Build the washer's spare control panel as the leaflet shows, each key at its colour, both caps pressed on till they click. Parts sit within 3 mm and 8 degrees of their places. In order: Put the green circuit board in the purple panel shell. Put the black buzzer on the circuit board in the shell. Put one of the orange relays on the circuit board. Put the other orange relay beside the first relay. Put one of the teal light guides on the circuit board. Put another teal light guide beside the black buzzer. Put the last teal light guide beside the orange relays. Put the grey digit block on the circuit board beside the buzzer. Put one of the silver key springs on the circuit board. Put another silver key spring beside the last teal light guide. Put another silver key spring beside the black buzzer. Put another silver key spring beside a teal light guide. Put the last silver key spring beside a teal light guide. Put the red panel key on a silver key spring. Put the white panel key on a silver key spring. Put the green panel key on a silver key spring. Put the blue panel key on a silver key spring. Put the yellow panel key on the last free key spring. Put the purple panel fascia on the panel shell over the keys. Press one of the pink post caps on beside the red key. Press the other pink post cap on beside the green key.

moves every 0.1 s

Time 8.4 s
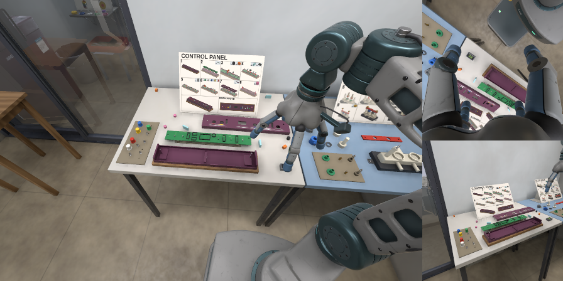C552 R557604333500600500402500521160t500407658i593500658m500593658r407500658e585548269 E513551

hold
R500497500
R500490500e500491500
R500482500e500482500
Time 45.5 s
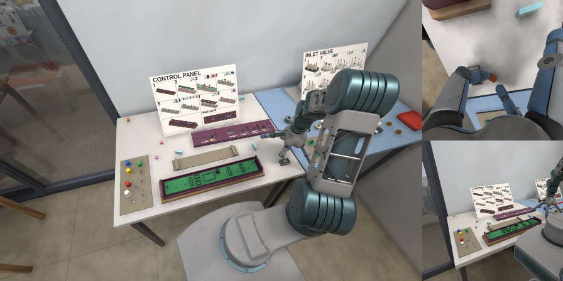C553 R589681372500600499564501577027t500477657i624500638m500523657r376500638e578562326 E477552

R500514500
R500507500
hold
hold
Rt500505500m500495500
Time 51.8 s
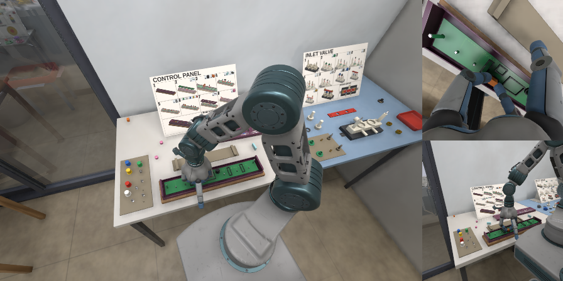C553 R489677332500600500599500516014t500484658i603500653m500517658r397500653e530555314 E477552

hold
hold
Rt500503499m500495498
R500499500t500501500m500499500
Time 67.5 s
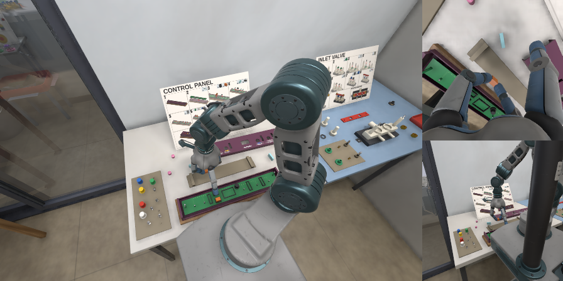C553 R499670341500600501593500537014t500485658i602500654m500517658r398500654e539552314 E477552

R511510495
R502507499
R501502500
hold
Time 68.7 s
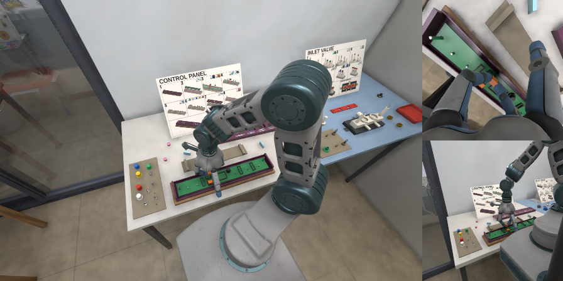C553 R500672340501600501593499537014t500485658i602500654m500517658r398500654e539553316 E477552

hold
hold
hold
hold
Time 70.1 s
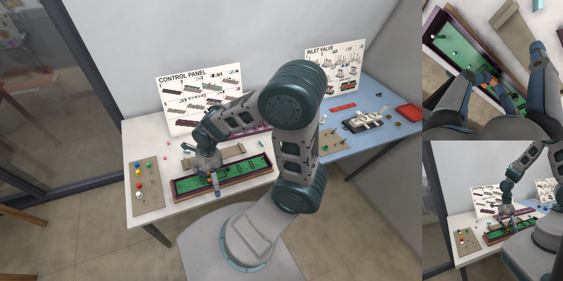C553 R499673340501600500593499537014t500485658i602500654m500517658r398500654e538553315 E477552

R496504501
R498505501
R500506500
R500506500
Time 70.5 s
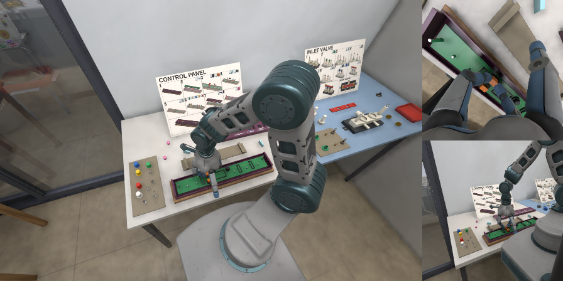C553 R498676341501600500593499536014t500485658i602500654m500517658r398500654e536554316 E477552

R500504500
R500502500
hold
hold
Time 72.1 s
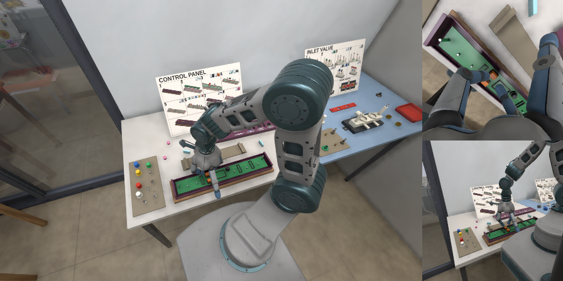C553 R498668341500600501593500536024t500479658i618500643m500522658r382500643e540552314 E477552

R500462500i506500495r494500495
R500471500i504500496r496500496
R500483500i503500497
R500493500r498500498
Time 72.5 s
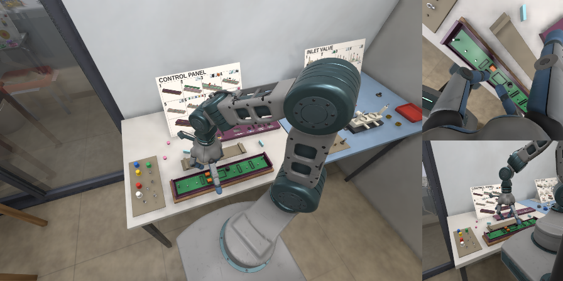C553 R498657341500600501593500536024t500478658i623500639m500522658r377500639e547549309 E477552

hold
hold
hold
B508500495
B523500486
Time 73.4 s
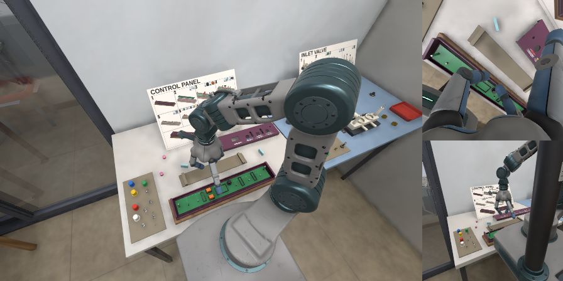C553 R499657341501600500593499536024t500478658i624500639m500522658r376500638e547549309 E477552

B518500488
R500499498
hold
hold
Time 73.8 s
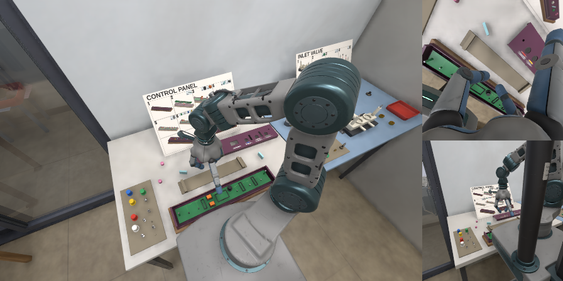C553 R498657341501600500593499536024t500478658i624500639m500522658r376500638e547549310 E477552

hold
hold
R508501509500495499500
R516502521501490499500
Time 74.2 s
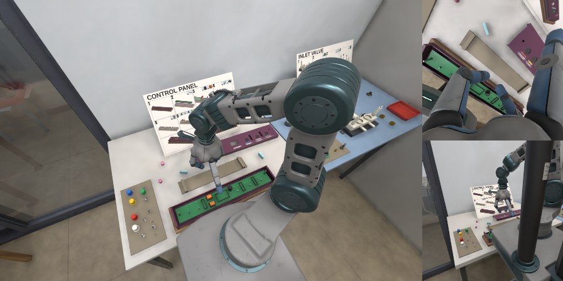C553 R499657342501600500592499539024t500478658i624500639m500522658r376500638e547549310 E477552

R524504532501484498500
R530505538501480497500
R534505543502479497500
R535505545503478497500
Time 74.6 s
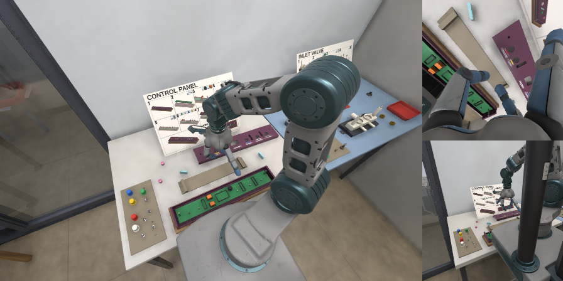C553 R511659357504600502579496562024t500478658i624500639m500522658r376500638e548550314 E477552

R535505544503478497500
R534505544503477497500
R535505544504477497500
R535505544504478498500
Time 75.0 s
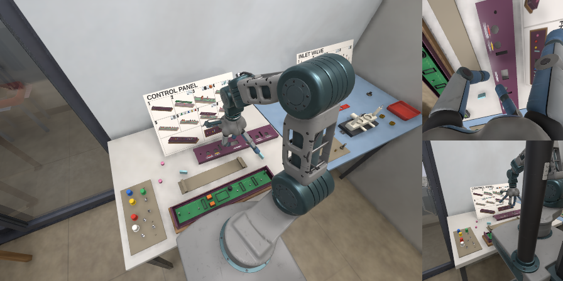C553 R526661376506600508554490584024t500478658i624500639m500522658r376500638e549552321 E477552

R535505545504478498500
R535505545504478498500
R535505544504477498500e513514519
R535505544505477499500
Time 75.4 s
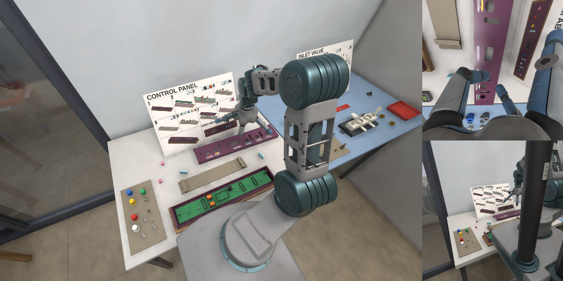C553 R541663395505599514523486596024t500478658i624500639m500522658r376500638e553557329 E477552

R535505544505478500500
R534505545505478500500
R534505545504477500500
R535505545504477500500
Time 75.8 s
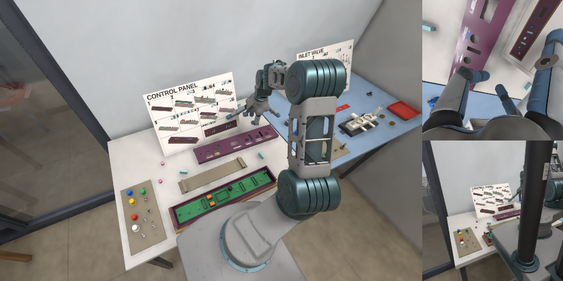C553 R556665414499598520491480598024t500478658i624500639m500522658r376500638e560564340 E477552

R535505545505478500500
R534506545505478501500
R532505547504478501500
R526506548504478501500
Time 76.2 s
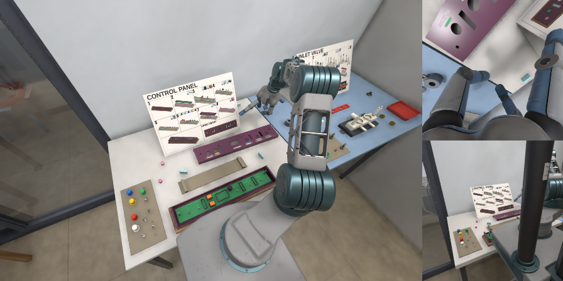C553 R570668434491597523460475588024t500478658i624500639m500522658r376500638e569576353 E477552

R506506548504480501500
R485505546504484502500
R464504538503491501500
R453503528501497500500
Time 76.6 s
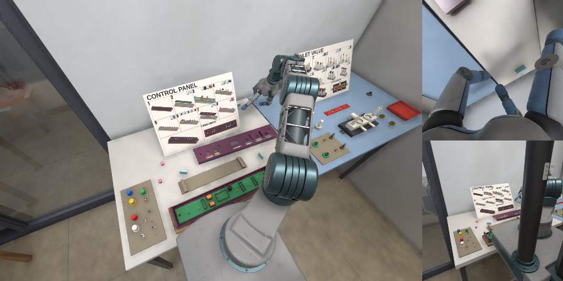C553 R566670452483596523441471576024t500478658i624500639m500522658r376500638e568592367 E477552

R452501520e471512515
R458502516501500500500e476511510
R470505512
R481506507
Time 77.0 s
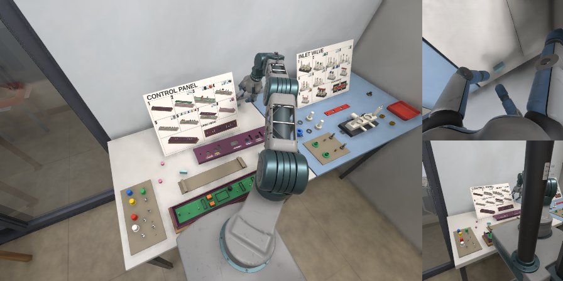C553 R549671459483596524441471575024t500478658i624500639m500522658r376500638e557597373 E477552

R491506503
R498504501
hold
R500501500
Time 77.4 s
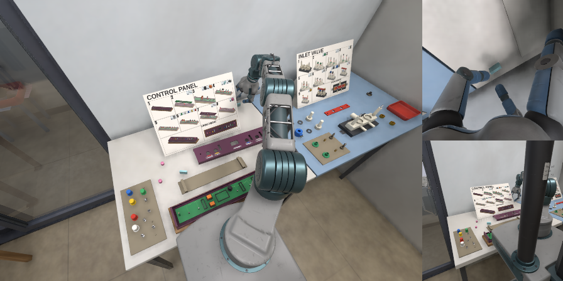C553 R546673460483596524441471575024t500478658i624500639m500522658r376500638e556598374 E477552

hold
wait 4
R494506499498501499500
R489514498497501497500
R489519499497501497500
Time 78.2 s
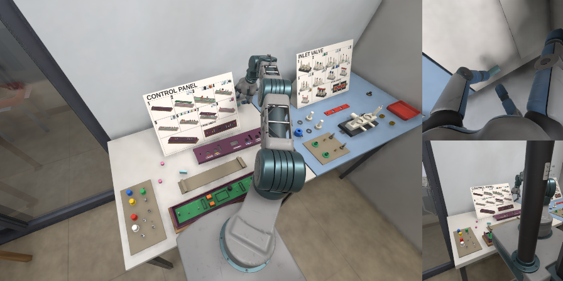C553 R544676459485596522441474576024t500478658i624500639m500522658r376500638e554599375 E477552

R494520499498501498500
R498517499
R499514499
R500507500
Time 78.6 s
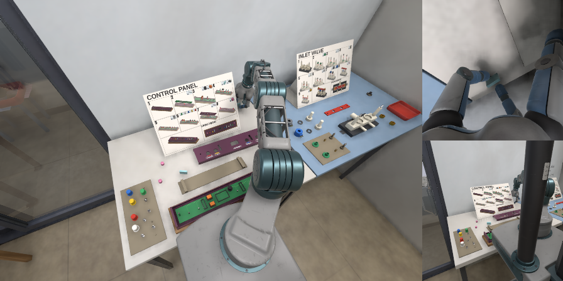C553 R543683459487597520441476577024t500478658i624500639m500522658r376500638e551602376 E477552

hold
hold
hold
R500501500t500506500m500495500
hold
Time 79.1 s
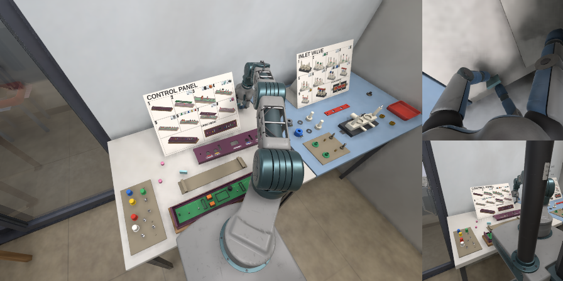C553 R543684459487597520441476577019t500481658i624500639m500520658r376500638e551603376 E477552

R500501500t500506500m500495500
Rt500506500m500495500
Rt500506500m500495500
Rt500506500m500494500
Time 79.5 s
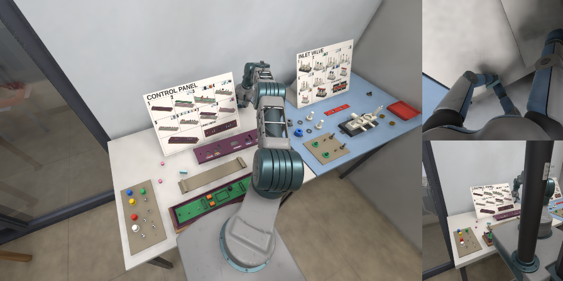C553 R543684459487597520441476577006t500489658i624500639m500514658r376500638e551603376 E477552

Rt500506500m500494500
Rt500503498m500495497
R500499500t500505496i497500503m500491494r503500503
R500489500i494500506r507500506
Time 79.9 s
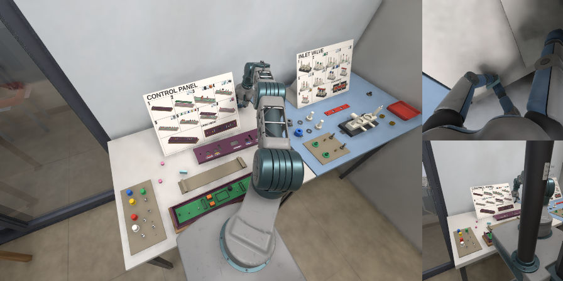C553 R543684459487597520441476577004t500490658i622500640m500513658r377500639e551603376 E477552

R501476498500503500500t500507497i493500506m500490496r507500506
R508466489499511500500i493500506r507500506
R517465480498521500500i494500504r507500505
R526475471497532499500i495500503m500490495r506500505e509461473
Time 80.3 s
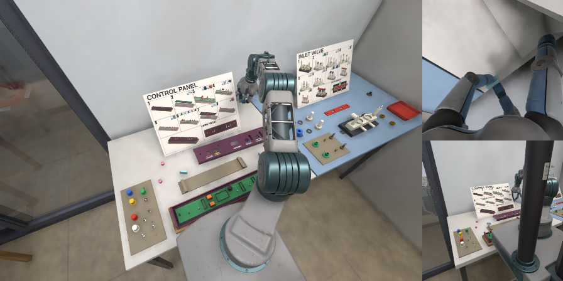C553 R548671454492597522459477588003t500490658i614500647m500513658r386500647e553591371 E477552

R531489464496540499500i496500503
R534497461495543500500i493500505r504500503
R535499460495543501500i493500505r501500501
R532500458496543501500i497500502r499500499
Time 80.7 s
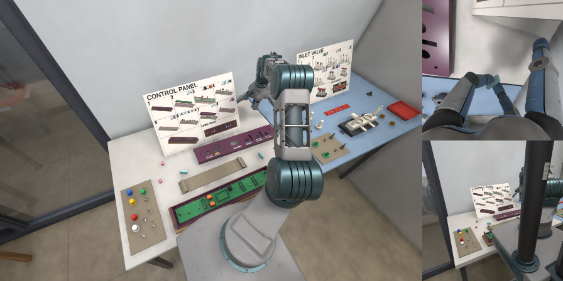C553 R562669437503598517520482596003t500490658i607500651m500512658r390500649e557578360 E477552

R530500456496542502500
R524500452496540502500
R517500449497536502500e510481472
R506500447498530502500
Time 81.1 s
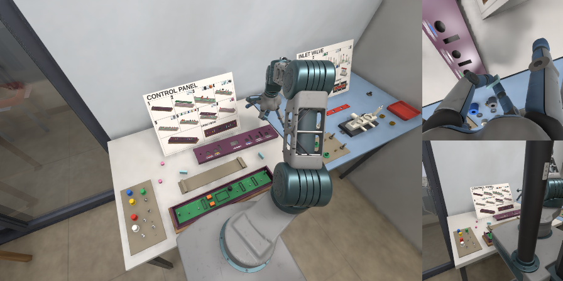C553 R572669416508599510569487571003t500490658i608500651m500512658r388500648e562569349 E477552

R497500446498524502500
R487500448498516501500
R480500450498510501500
R474500451
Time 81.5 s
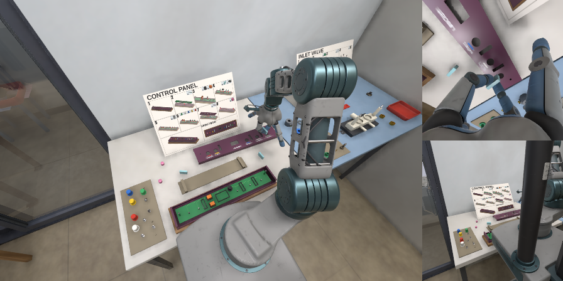C553 R567669396509599507582489555003t500490658i608500651m500512658r388500648e561560335 E477552

R471500453
R469500454
R469500454
R469500454
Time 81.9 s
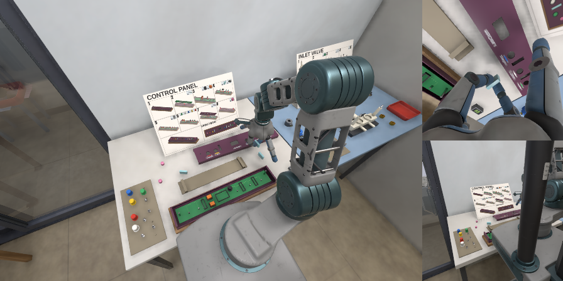C553 R553669374509599507583489555003t500490658i608500651m500512658r388500648e558553322 E477552

R469500454
R471500457e498495473
R474501462e501498476
R483504474e499502486
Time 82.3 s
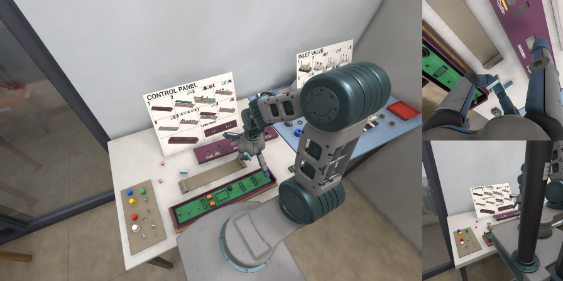C553 R543669358509599507583489555003t500490658i608500651m500512658r388500648e556550311 E477552

R490508487e497504497
R495507496
hold
hold
hold
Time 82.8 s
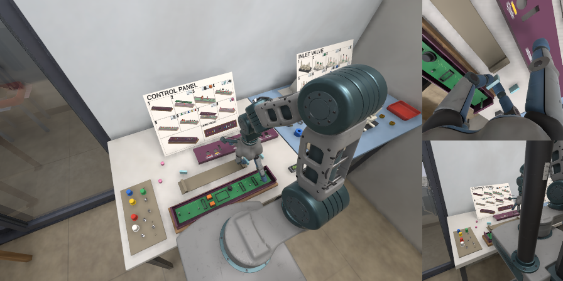C553 R540672355508599506583490555003t500490658i608500651m500512658r388500648e555551310 E477552

hold
B499500500
R500500500 B491500500
B476500500
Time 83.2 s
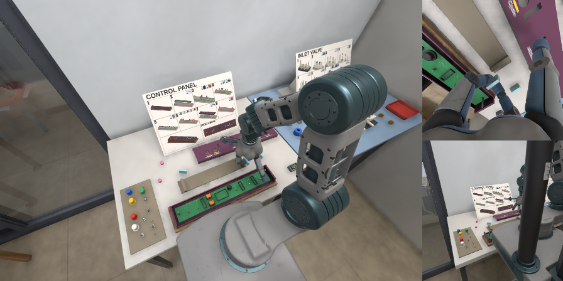C553 R540672354508599506583490555003t500490658i608500651m500512658r388500648e556551309 E477552

B461500502
B455500504
B458500504
B468499504
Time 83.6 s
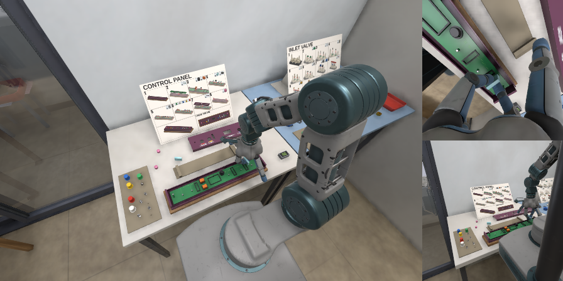C553 R540672355508599507583490555003t500490658i608500651m500512658r388500648e555551312 E477552

B483500503
hold
hold
hold
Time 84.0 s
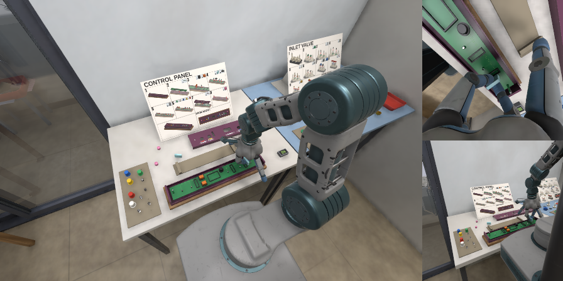C553 R540672355508599506583490555003t500490658i608500651m500512658r388500648e556551309 E477552

hold
hold
hold
hold
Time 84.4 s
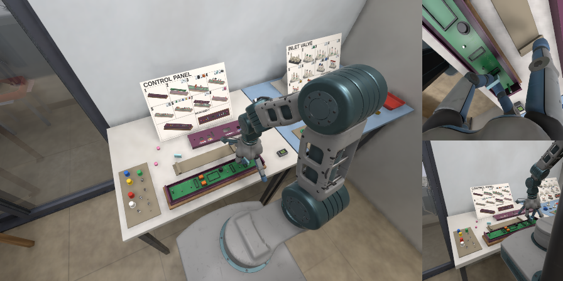C553 R540672355508599506583490555003t500490658i608500651m500512658r388500648e555551310 E477552

hold
hold
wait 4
R499501501499502501500
R498503502497504504500
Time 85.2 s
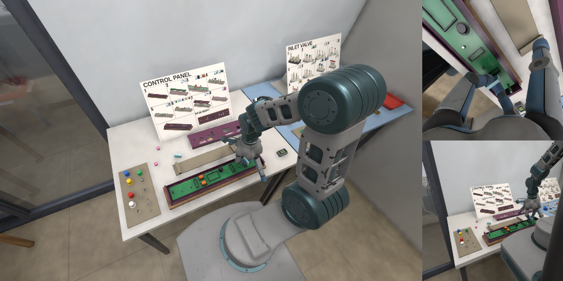C553 R540672355508600506583490554003t500490658i608500651m500512658r388500648e555551310 E477552

R497504503496505505500
R497504503496506505500
R498504502
R500505501499502501500
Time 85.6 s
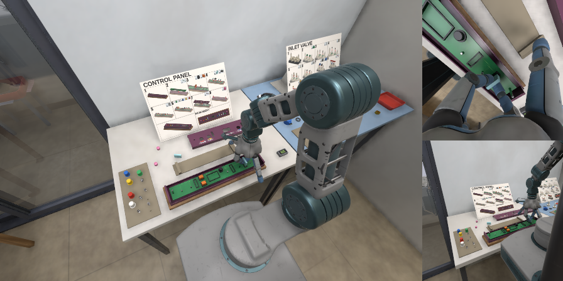C553 R539674356502600500588498548003t500490658i608500651m500512658r388500648e556552314 E477552

R500506500
R500506499
R500505499
R500503499
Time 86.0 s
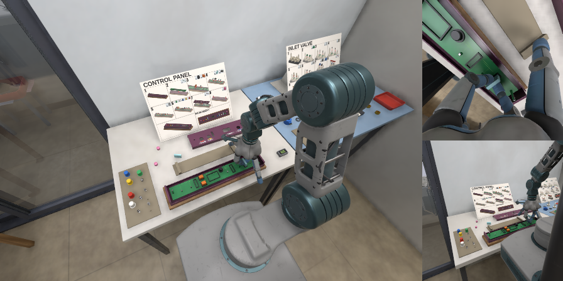C553 R539676356502600500588498548003t500490658i608500651m500512658r388500648e555553316 E477552

hold
hold
Rt500505497m500492496
R500499501t500502499m500497499
Rt500499500m500501500
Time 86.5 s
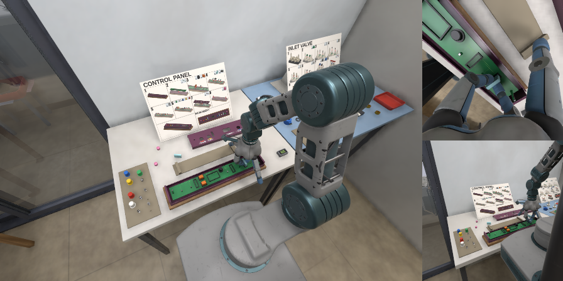C553 R539676356502600500588498548003t500490658i608500651m500512658r388500648e555553316 E477552

Rt500497500m500503500
Rt500495500m500505500
Rt500493499i507500495m500505499r495500496
Rt500496499i510500492m500502499r493500495
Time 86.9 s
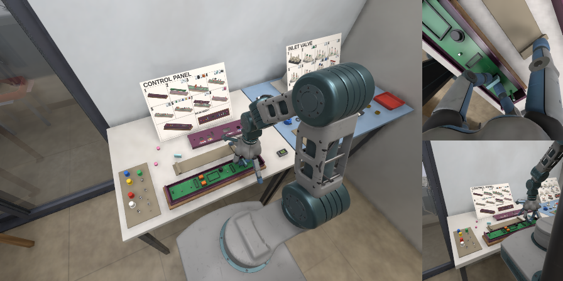C553 R539676356502600500588498548011t500486658i608500651m500516658r388500648e555553316 E477552

R500498500t500497499i510500492m500501499
R502489503t500499500i510500492r494500495
R504481510i507500494r494500495
R511484526500500501500i505500496r495500495
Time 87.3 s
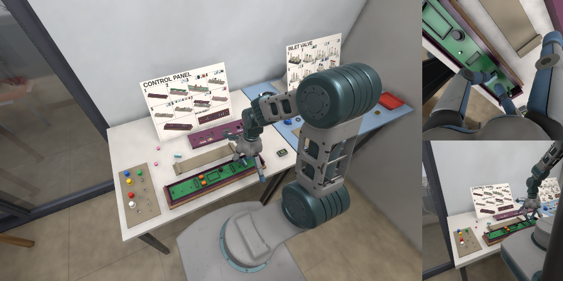C553 R540672358502600500588498548017t500482657i622500640m500518657r380500642e557552314 E477552

R518492541t500501500
R523498549i501500499r498500498
R523500550500499500500
R521501546
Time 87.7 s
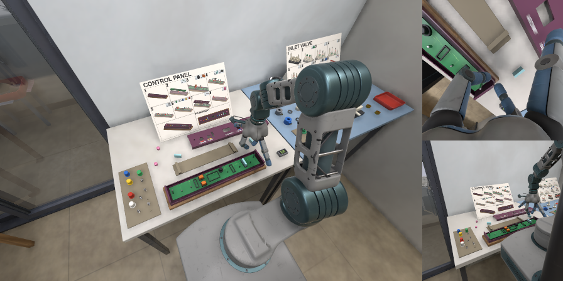C553 R547670374501600499588500548016t500482657i624500639m500518657r377500639e559556325 E477552

R518502540
R513504529501500500500
R508506518
R504506509
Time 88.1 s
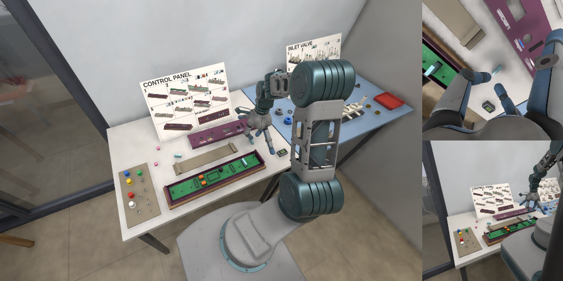C553 R554672389500600499587500549016t500483657i624500638m500518657r376500639e560561334 E477552

R501504503501500500500
R500502500
hold
hold
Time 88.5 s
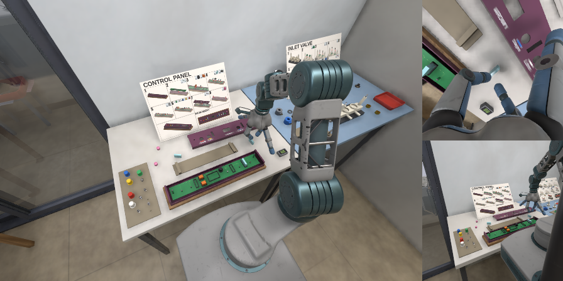C553 R554673390500600500587500549016t500483657i624500639m500518657r376500639e560561335 E477552

hold
hold
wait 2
R498508503500499500500
R497516506500498500500
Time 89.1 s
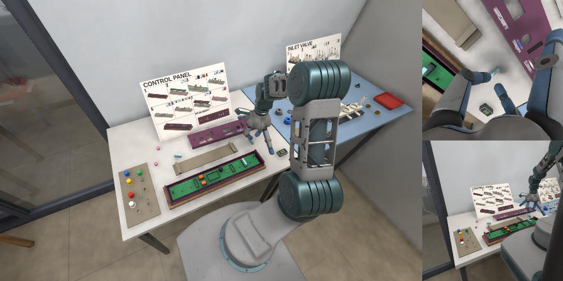C553 R554674391500600500587500549016t500483657i624500638m500518657r376500638e560562336 E477552

R497520505e499514511
R499520502e500512508
R500517499
R500513500
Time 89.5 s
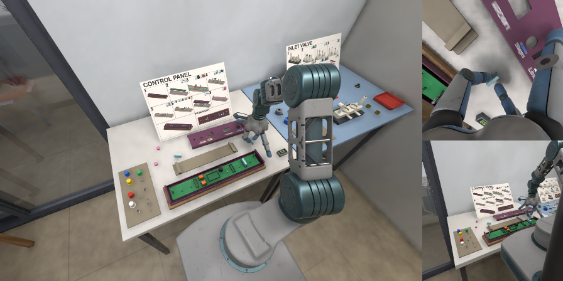C553 R553683392500600500586500551016t500483657i624500638m500518657r376500638e559566340 E477552

R500508500
hold
hold
hold
Rt500505500m500495500
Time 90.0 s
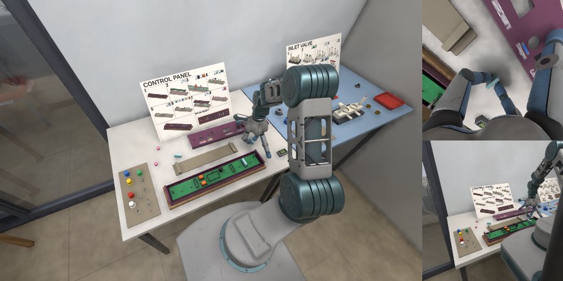C553 R553684392500600500586500551016t500483657i624500638m500518657r376500638e559567341 E477552

hold
Rt500505500
Rt500505500m500495500
Rt500505500m500495500
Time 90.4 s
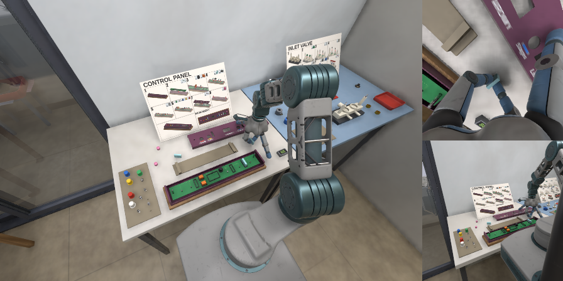C553 R553684392500600500586500551006t500488658i624500638m500513658r376500638e559567341 E477552

Rt500501499m500498499
Rt500504497i499500501m500494496r501500501
Ri495500505m500492495r505500505
Rt500506497i493500506m500491495r507500506
